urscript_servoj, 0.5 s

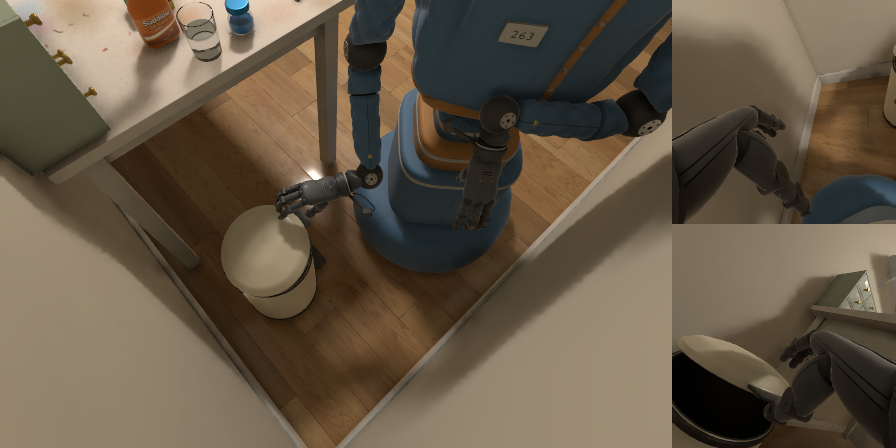R joints -8 9 -14 63 -83 -77 137, 275 -452 442, 22 -64 -74, 25 -69 67, 67, tips 17 5 124, 27 88 125, 6 89 125, -16 89 121. L joints 21 7 -81 106 -20 -95 78, 282 -50 572, -10 0 -99, -99 0 10, 96, tips 17 13 122, 29 -106 123, 6 -107 125, -18 -107 121. Torso joints 227. Camera 712 -328 1365, -41 -1 -91, -5 100 1
servoj([-0.1378, 0.1597, -0.2408, 1.0939, -1.4500, -1.3435, 2.3959]) # right
rq_move(77) # right
set_thumb([0.017, 0.005, 0.124]) # right
set_index([0.027, 0.088, 0.125]) # right
set_middle([0.006, 0.089, 0.125]) # right
set_ring([-0.016, 0.089, 0.121]) # right
servoj([0.3707, 0.1248, -1.4117, 1.8544, -0.3510, -1.6656, 1.3697]) # left
rq_move(0) # left
set_thumb([0.017, 0.013, 0.122]) # left
set_index([0.029, -0.106, 0.123]) # left
set_middle([0.006, -0.107, 0.125]) # left
set_ring([-0.018, -0.107, 0.121]) # left
set_torso([0.227])

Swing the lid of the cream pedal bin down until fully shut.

servoj([-0.2354, 0.1889, -0.2175, 1.3507, -1.4291, -1.3622, 2.2800]) # right
rq_move(82) # right
set_thumb([0.017, 0.006, 0.124]) # right
set_middle([0.006, 0.088, 0.125]) # right
set_ring([-0.017, 0.089, 0.121]) # right
servoj([0.3734, 0.1243, -1.4112, 1.8613, -0.3474, -1.6713, 1.3679]) # left
set_torso([0.190])
